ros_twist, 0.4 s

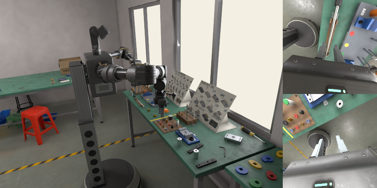R 363 -432 217, 0 0 -100, -17 -98 0, 41. L 419 297 117, 0 0 -100, 100 3 0, 26. Base. Camera -83 -1491 810, 27 89 -36, 95 -31 -7

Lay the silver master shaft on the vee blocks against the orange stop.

right_twist: {linear: {x: 0.000, y: 0.000, z: 0.000}, angular: {x: 0.00, y: 0.00, z: 0.00}}
right_gripper: {position: 0.041}
left_twist: {linear: {x: 0.002, y: -0.001, z: -0.146}, angular: {x: 0.00, y: 0.00, z: 0.00}}
left_gripper: {position: 0.026}
cmd_vel: {linear: {x: 0.000, y: 0.000}, angular: {z: 0.000}}
